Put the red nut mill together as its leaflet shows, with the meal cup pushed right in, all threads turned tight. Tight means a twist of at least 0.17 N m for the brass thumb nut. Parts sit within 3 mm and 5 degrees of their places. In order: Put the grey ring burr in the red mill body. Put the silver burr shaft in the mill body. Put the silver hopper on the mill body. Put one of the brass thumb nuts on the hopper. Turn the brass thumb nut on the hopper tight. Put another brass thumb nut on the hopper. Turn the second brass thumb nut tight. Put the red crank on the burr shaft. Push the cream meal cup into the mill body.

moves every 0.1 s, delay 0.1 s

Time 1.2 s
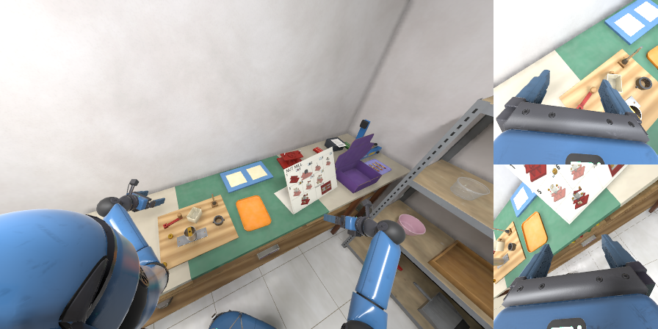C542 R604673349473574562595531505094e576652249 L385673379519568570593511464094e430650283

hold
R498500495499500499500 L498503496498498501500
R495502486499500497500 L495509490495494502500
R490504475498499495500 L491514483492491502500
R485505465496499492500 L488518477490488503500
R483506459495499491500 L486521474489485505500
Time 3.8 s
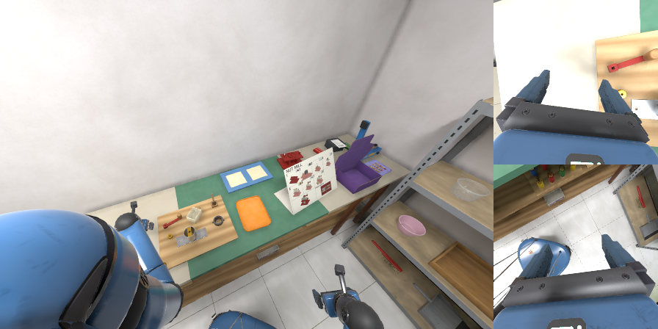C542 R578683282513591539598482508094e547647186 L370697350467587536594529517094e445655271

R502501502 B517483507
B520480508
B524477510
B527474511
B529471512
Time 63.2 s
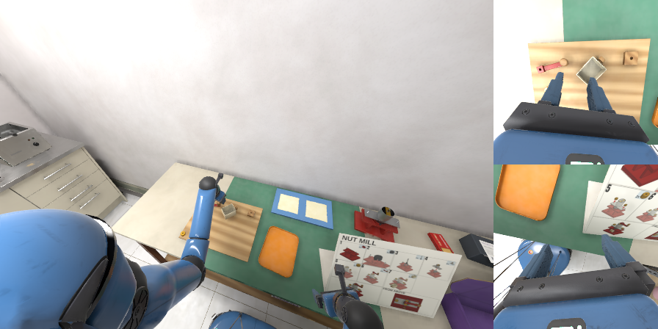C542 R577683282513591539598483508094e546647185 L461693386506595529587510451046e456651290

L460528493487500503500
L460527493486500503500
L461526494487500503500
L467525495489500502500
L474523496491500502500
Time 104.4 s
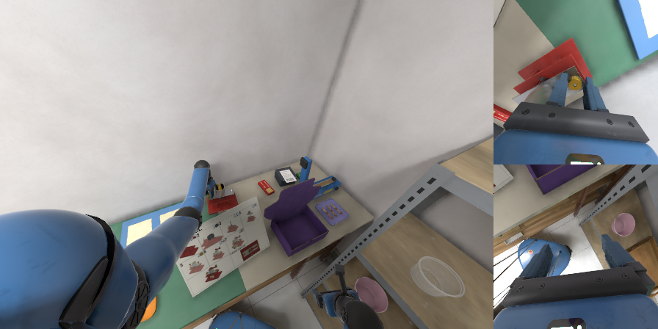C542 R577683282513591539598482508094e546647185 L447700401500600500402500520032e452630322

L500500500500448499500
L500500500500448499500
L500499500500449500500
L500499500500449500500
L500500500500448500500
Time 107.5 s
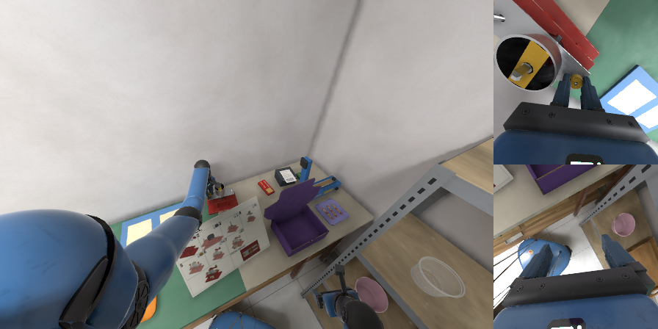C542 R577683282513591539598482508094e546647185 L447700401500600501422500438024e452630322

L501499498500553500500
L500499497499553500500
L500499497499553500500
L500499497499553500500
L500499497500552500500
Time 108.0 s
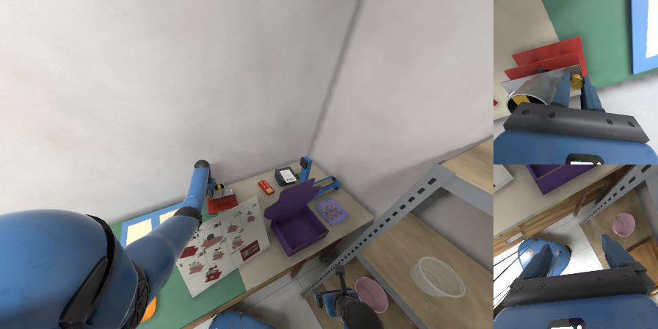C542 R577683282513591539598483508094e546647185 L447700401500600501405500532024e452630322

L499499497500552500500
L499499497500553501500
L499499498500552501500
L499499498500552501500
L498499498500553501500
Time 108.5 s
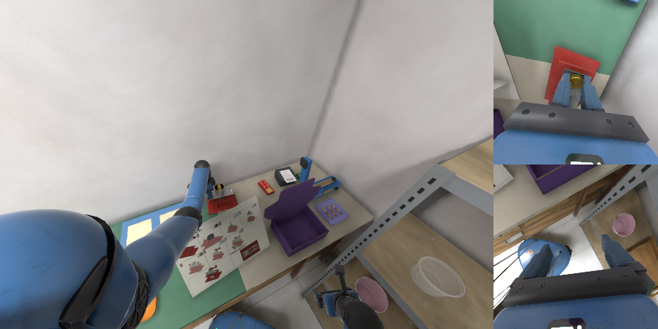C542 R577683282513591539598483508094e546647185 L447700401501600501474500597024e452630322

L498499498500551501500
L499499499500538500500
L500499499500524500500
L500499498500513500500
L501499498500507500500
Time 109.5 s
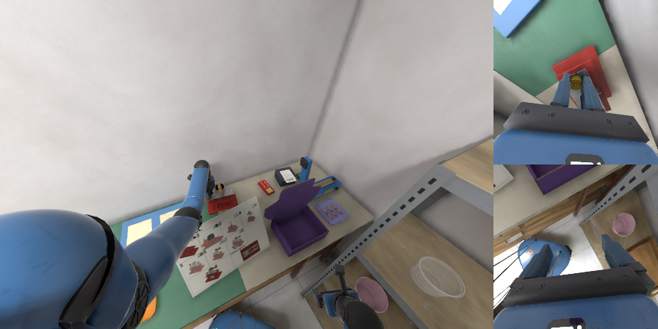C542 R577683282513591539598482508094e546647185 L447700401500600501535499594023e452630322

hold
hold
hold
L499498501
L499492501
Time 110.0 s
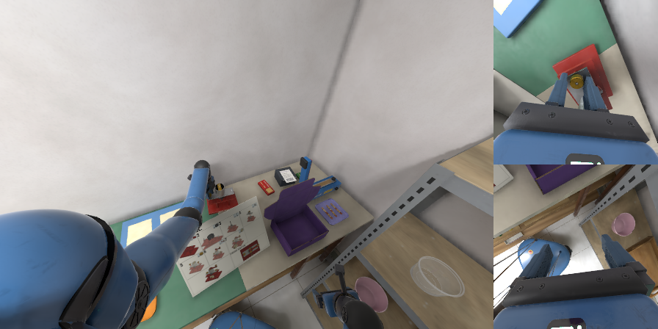C542 R577683282513591539598483508094e546647185 L447700401500600501536499593032e452630322

L500485500
L500481499500499500500
L500478498500498500500
L498477495504492500500
L496477490507486501500
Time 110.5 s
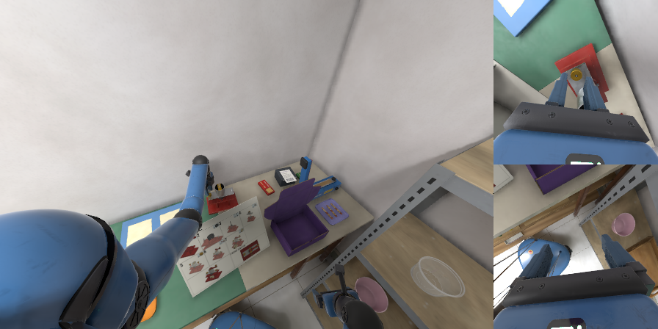C542 R577683282513591539598483508094e546647185 L447689401500600503531497595032e452633319

L494480485509482500500
L492484481511479499500
L490490476512478499500
L489495473512478498500
L489497472512479497500
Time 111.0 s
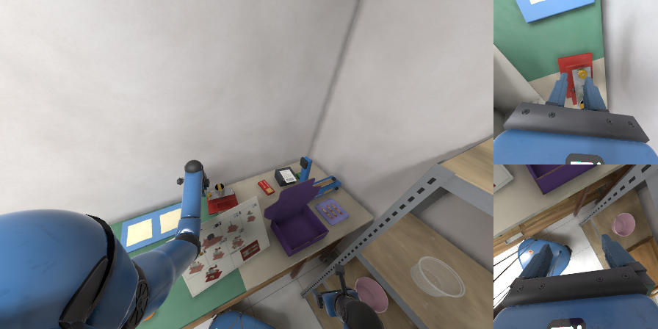C542 R577683282513591539598483508094e546647185 L442681390497597523494476597032e452647299

L489497473512479496500
L490497473513479495500
L490497473513480494500
L491497476511483494500
L492497481509486495500
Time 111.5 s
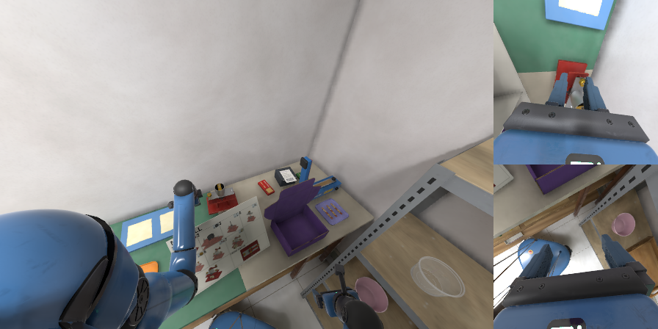C542 R577683282513591539598483508094e546647185 L437680376493590542459459582032e453654280

L496498489505492497500
hold
hold
hold
hold
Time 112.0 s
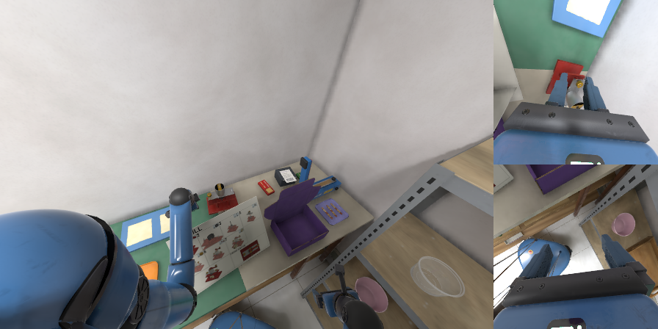C542 R577683282513591539598483508094e546647185 L436679372492588547450456574032e453656271

hold
B499501502
B497504509
B494509519
B490515528
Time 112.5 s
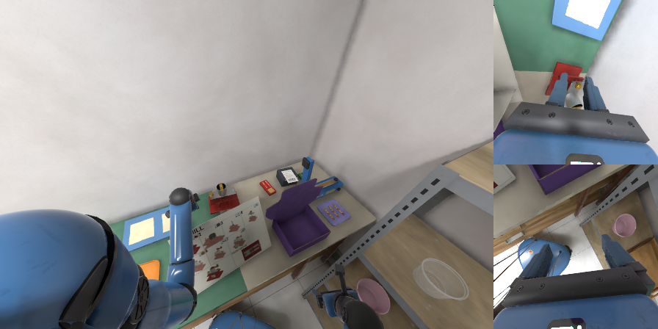C542 R576683282513591539598483508094e544647185 L435679372492588547450456574032e452656271

B486520537
B482524546
B479527554
B476530561
B475533566
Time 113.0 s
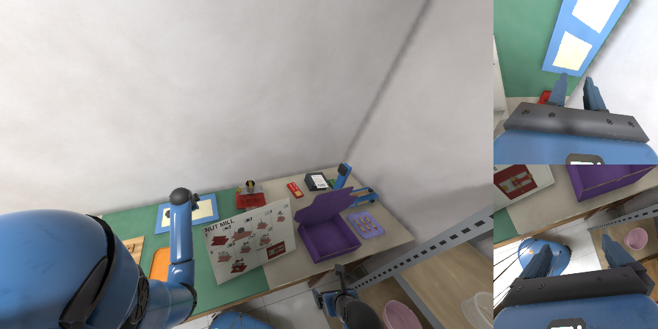C542 R577683282513591539598483508094e546647185 L436679372492588547450456575032e454656271

B473535571
B471536574
B470537576
B470538577
B471537576
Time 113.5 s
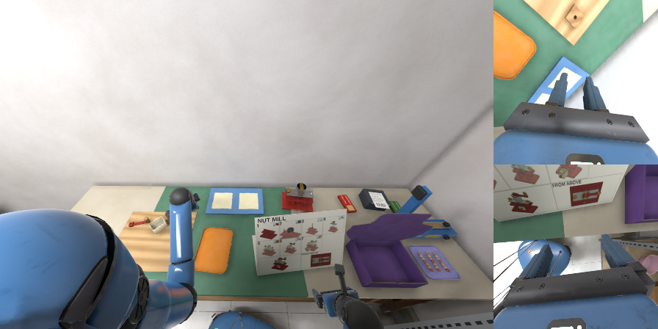C542 R577683282513591539598482508094e546647185 L436679372492588547450456575032e454656271

B471536574
L501499499 B473535570
B475533565
B477530560
B480526553
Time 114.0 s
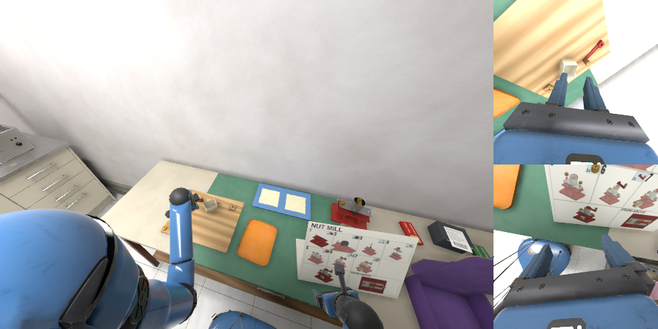C542 R577683282513591539598482508094e547647185 L436679372493588547450456575032e454656271

B483523545
B487518537
B490514528
B494509518
B497505508
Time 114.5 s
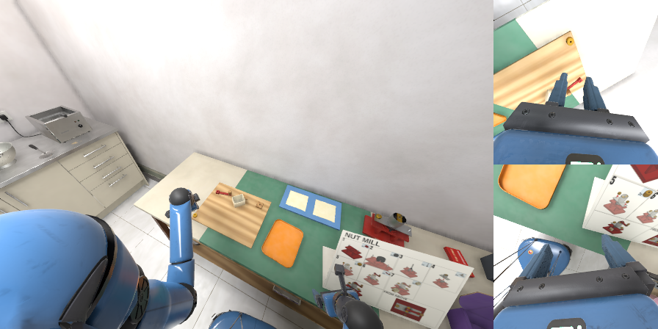C542 R577683282513591539598482508094e547647186 L436679372493588547450456574032e454656271

hold
hold
hold
hold
hold
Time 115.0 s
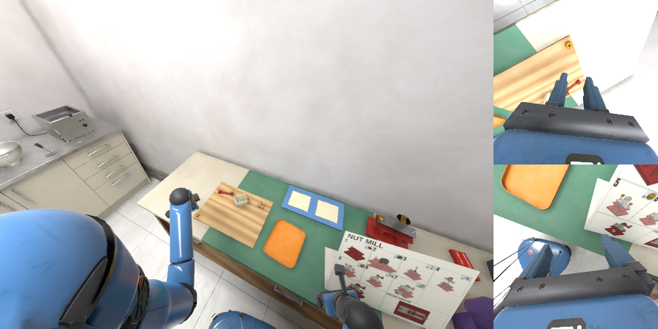C542 R577683282513591539598483508094e546647185 L435679372492588547450456575032e453656271

L497508502497495497514
L496516505494489493500
L496521507492485492500
L495524508490482491500
L495526508489481491500
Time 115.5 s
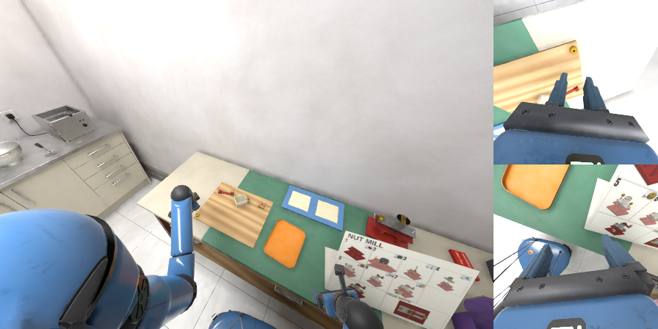C542 R577683282513591539598483508094e546647185 L434688375494594535430471566045e452654279

L494525508490481492500
L494524508490481493500
L495524507489480494500
L495525507489480495500
L495525508490481496500
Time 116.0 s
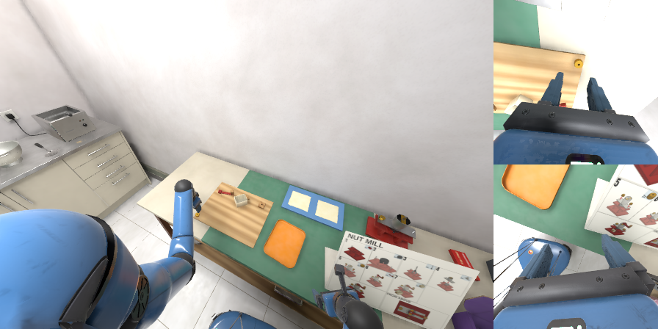C542 R577683282513591539598482508094e546647185 L431702379498599513408493538046e448649294

L495525508490482497500
L495524506492485498500
L497521503495490499500
L499517501498495499500
L500509500
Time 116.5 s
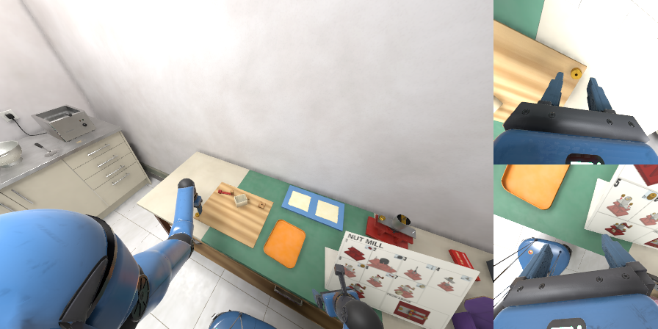C542 R577683282513591539598482508094e546647185 L429715382500600500401500516046e446643305

L500502500500500500500
hold
hold
L500500500
hold
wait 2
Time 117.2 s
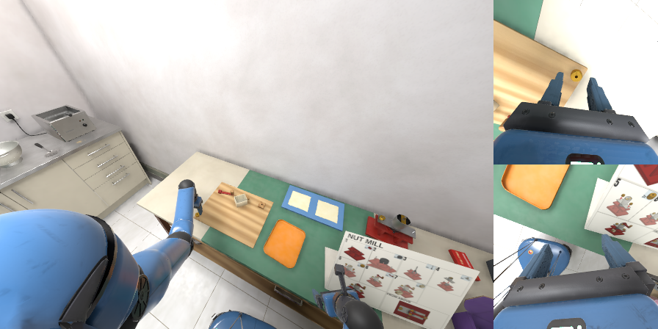C542 R577683282513591539598482508094e546647185 L429716382500600500401500516046e446643305

L500507500
L499516500
L499519500
L500517500
L500510500
hold
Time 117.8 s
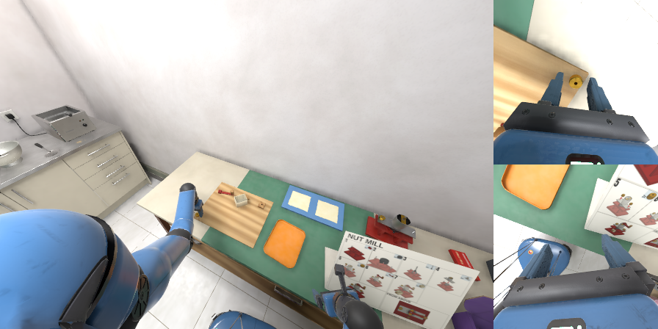C542 R577683282513591539598482508094e546647185 L429724382500600500401500516046e445641308

hold
L500499500500500500460
L500499500500500500460
L500500500500500500460
L500500500500500500460
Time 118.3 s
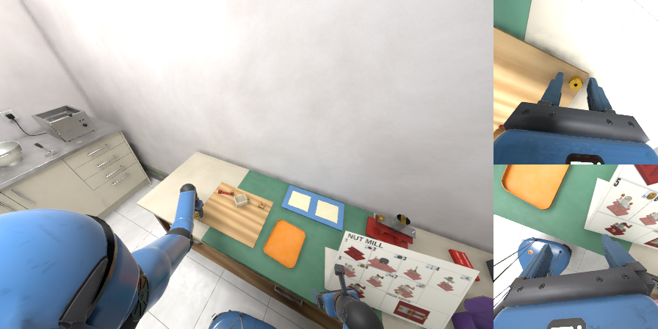C542 R577683282513591539598483508094e546647185 L428724382500600500401500516037e445641308

L500500500500500500471
hold
L500498500
L500492500
L500486500
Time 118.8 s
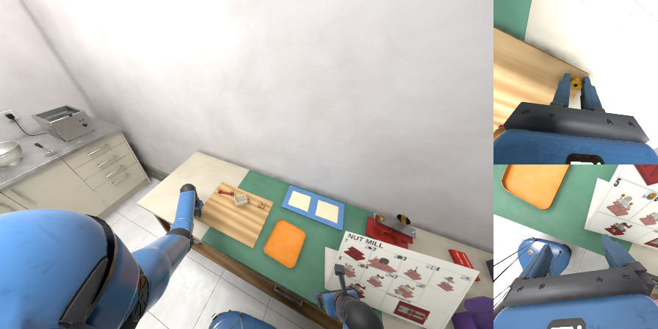C542 R577683282513591539598482508094e546647185 L428723382500600500401500516023e445641307

L500483499
L500484499
L500490499
hold
hold
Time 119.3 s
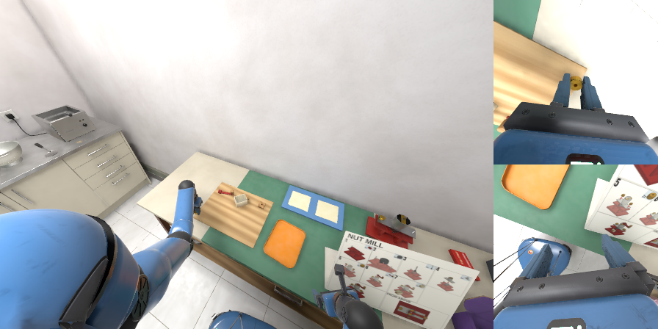C542 R577683282513591539598482508094e546647185 L428716382500600500401500516023e445643306

L500500501
hold
hold
L506490501503492500500
L511480502507483500500
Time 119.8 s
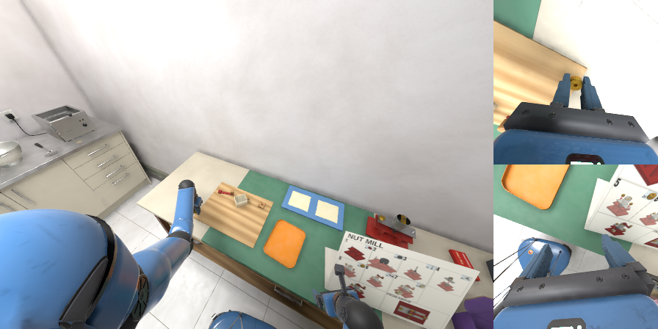C542 R577683282513591539598482508094e546647185 L429716382500600500401500514023e446643304

L515474503509476499500
L518470504510472497500
L519467505511471496500
L518468504511471495500
L518468505511471493500
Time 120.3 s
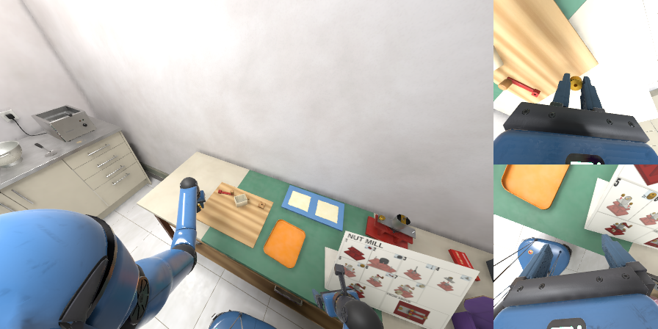C542 R577683282513591539598482508094e546647185 L438700385500598519406506466023e451649294

L518468505510471492500
L518467505510471491500
L518467504511472490500
L519467504511472489500
L518468504511473488500
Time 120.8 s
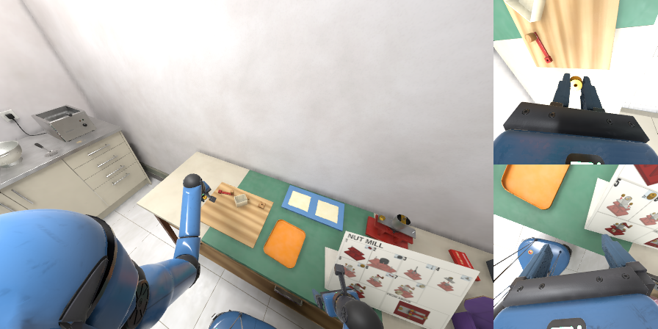C542 R577683282513591539598482508094e546647185 L448682387500592539440531426023e454652288

L515471504510477489500
L512477503508482490500
L507488502504490494500
L502496501
hold
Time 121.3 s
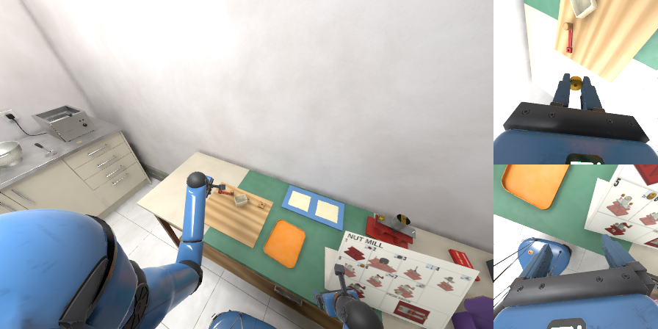C542 R577683282513591539598483508094e546647185 L454671389499586551472548417023e455652286

hold
L500500500
hold
B501498497
B505492487
B510484473
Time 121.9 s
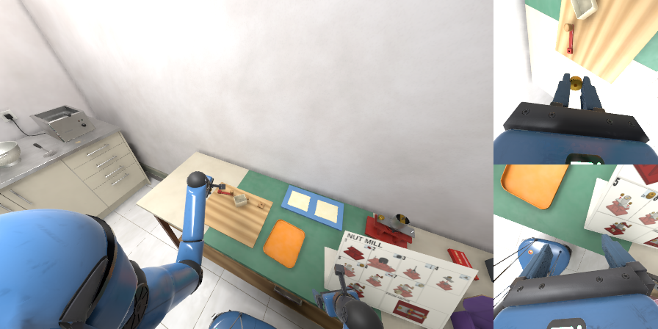C542 R578683282513591539598482508094e548647186 L455671389500586551472548417023e457652287

B515477460
B519470448
B522463438
B524459432
B525458429
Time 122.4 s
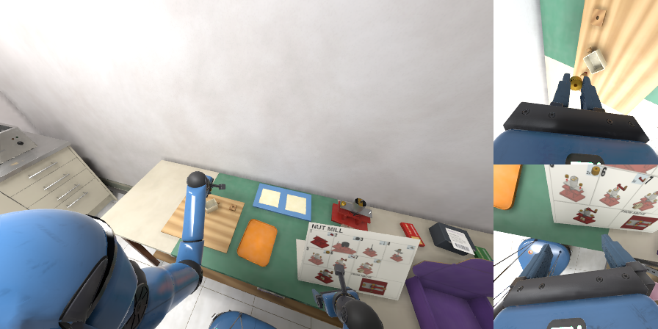C542 R577683282513591539598482508094e546647184 L454671388499586550472548417023e456652285

B525458428
B523459430
B522462435
B520467443
B516474454
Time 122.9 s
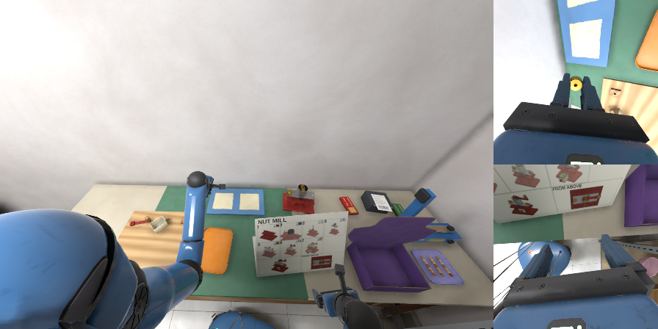C542 R577683282513591539598483508094e545647185 L454671389499586550472548417023e455652286

B512481466
B507489480
hold
B500500499
B501500498
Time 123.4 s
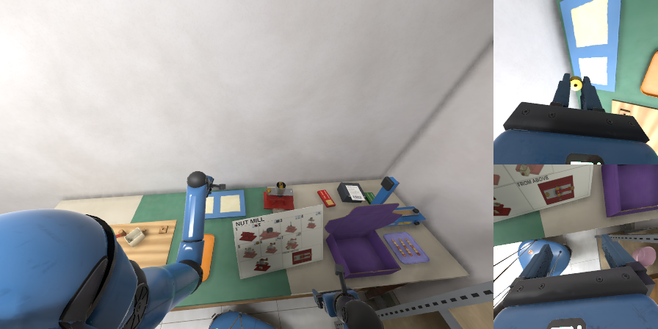C542 R577683282513591539598483508094e546647185 L454671389499586550472548417023e455652286

B502498497
B502497496
B503496494
B503495492
B503495491
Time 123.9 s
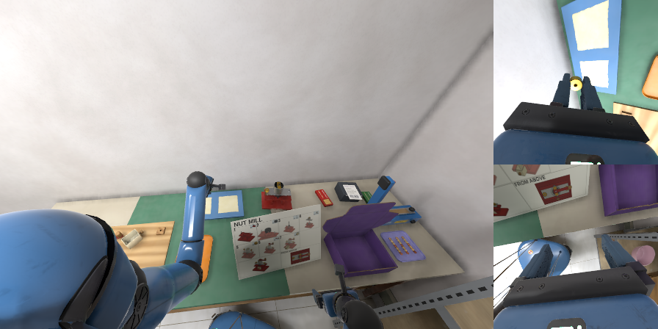C542 R577683282513591539598483508094e545647185 L454671389499586550472548417023e454652286

B503495490
B504494490
B505493489
B505493487
B505492486
